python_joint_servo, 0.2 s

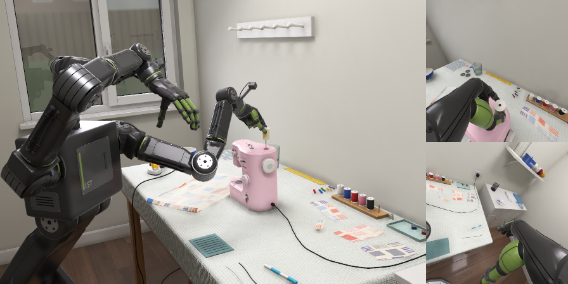R joints 136 7 -82 96 -80 98 -91, 356 66 464, 0 0 -100, 100 0 0, 96, tips 15 -12 123, 21 106 124, 4 106 125, -13 107 122, -28 104 102. L joints 66 11 46 99 -44 -92 31, 462 618 330, 57 9 -82, 14 -99 -1, 12, tips 16 -28 124, 16 -64 126, 6 -46 62, -10 -43 56, -22 -42 51. Torso joints 373. Camera 939 -1101 718, -37 90 -23, 93 36 -6
right.servo_j([2.375, 0.131, -1.433, 1.669, -1.397, 1.711, -1.580])
right.gripper.move(0.096)
right.move_thumb(0.015, -0.012, 0.123)
right.move_index(0.021, 0.106, 0.124)
right.move_middle(0.004, 0.106, 0.125)
right.move_ring(-0.013, 0.107, 0.122)
right.move_little(-0.028, 0.104, 0.102)
left.servo_j([1.155, 0.190, 0.798, 1.726, -0.766, -1.604, 0.541])
left.gripper.move(0.012)
left.move_thumb(0.016, -0.028, 0.124)
left.move_index(0.016, -0.064, 0.126)
left.move_middle(0.006, -0.046, 0.062)
left.move_ring(-0.010, -0.043, 0.056)
left.move_little(-0.022, -0.042, 0.051)
torso.move(0.373)

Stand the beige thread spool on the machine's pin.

left.servo_j([1.157, 0.191, 0.797, 1.730, -0.766, -1.609, 0.537])
left.gripper.move(0.000)
left.move_thumb(0.016, -0.040, 0.121)
left.move_index(0.018, -0.052, 0.122)
